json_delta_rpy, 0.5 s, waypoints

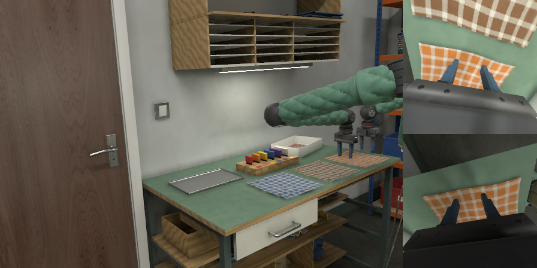R 560 -391 844, 0 1 -100, -100 -1 0, 50. L 561 -177 844, 0 0 -100, 100 1 0, 51. Base. Camera -427 1423 1346, 81 -55 -19, -57 -82 -6

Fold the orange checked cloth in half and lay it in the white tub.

{"right": {"position": {"x": 0.7, "y": 1.9, "z": -30.7}, "rotation": {"roll": -0.5, "pitch": -0.3, "yaw": 0.0}}, "left": {"position": {"x": -1.4, "y": 1.1, "z": -30.3}}, "base": {"forward": 0.0, "left": -0.1, "turn_left": 0.0}}
